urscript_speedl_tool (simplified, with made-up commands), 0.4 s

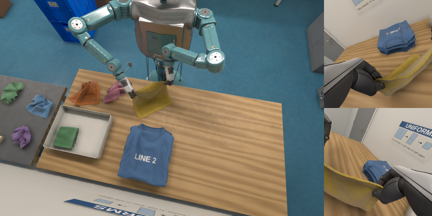R -192 1031 506, 25 96 -10, 36 -19 -92, 0, tips 15 45 122, 21 55 125, 3 53 123. L 15 1023 592, -23 97 3, -37 -11 92, 0, tips 18 -42 123, 22 -56 125, 4 -51 123. Base. Camera 1982, -1 93 37, 100 1 0

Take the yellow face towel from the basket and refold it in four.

right: speedl(in_tool([-0.013, -0.097, 0.050, 0.17, 0.00, 0.00]), a=5)
right: rq_move(255)
right: set_thumb([0.000, 0.000, 0.000])
right: set_index([0.000, 0.000, 0.000])
right: set_middle([0.000, 0.000, 0.000])
left: speedl(in_tool([-0.015, 0.075, 0.077, -0.24, -0.01, 0.00]), a=5)
left: rq_move(255)
left: set_thumb([0.000, 0.000, 0.000])
left: set_index([0.000, 0.000, 0.000])
left: set_middle([0.000, 0.000, 0.000])
set_base([0.000, 0.000, 0.000])
